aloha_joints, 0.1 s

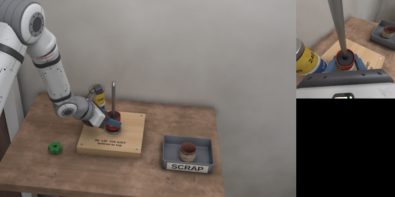R joints 17 42 120 -133 38 -17, 601 -267 857, 50 -61 -61, -78 -63 0, 51. Torso joints 489. Camera -427 -406 1695, 81 2 -58, 6 -100 6
[0.292, 0.729, 2.086, -2.328, 0.659, -0.299, 0.47, 0.489]

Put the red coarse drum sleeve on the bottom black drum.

[0.292, 0.730, 2.086, -2.328, 0.660, -0.298, 0.66, 0.489]
